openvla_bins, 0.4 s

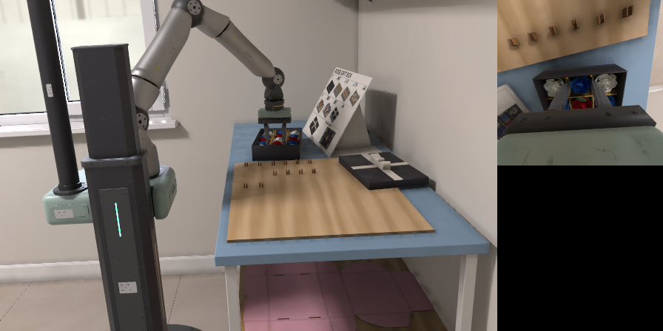R 96 -80 1689, 6 96 29, -99 1 16, 45. Camera 475, -6 -96 -29

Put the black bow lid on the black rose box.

138 103 111 128 124 127 105
